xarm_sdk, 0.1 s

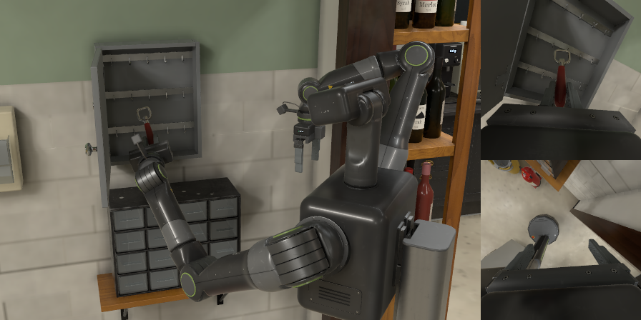R 311 -323 1389, 0 0 -100, 0 -100 0, 110. L 707 -112 1454, 59 -78 20, -80 -53 28, 22. Camera -298 1191 1962, 45 -83 -33, -88 -48 0
right.set_servo_cartesian([310.8, -322.6, 1389.1, -179.8, 0.1, 0.0])
right.set_gripper_position(850)
left.set_servo_cartesian([707.0, -111.5, 1454.3, 55.2, -69.9, 70.0])
left.set_gripper_position(168)

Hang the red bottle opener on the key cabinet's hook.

right.set_servo_cartesian([310.3, -322.4, 1389.3, -179.9, 0.0, 0.0])
left.set_servo_cartesian([705.6, -133.3, 1505.8, 33.7, -62.3, 89.2])
left.set_gripper_position(2)
